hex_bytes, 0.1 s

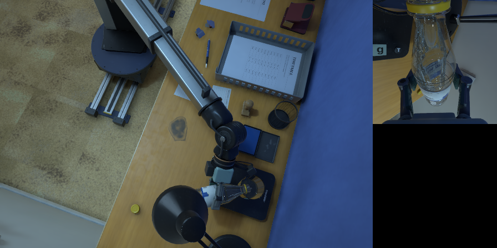R 86 909 37, -18 66 -73, 10 -73 -68, 60. Base. Camera 1783, 0 95 30, 100 0 0

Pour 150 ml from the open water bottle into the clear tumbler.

7FA80C7F87FD7E37E1777800800800
